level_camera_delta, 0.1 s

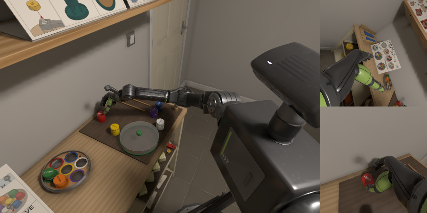R -290 698 798, -54 81 -23, -39 0 92, 54, tips 15 12 125, 24 81 125, 6 82 125, -10 40 66, -21 39 60. L 25 495 -60, -63 10 77, 72 -30 62, 96, tips 15 12 123, 21 -106 124, 4 -106 125, -13 -107 122, -28 -104 102. Base. Camera 795, 3 64 76, 100 -4 0

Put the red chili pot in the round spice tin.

R494510499500500500501t500500500i500501500m500501500r500500500l501500499 L500500500500500500500 B500500500
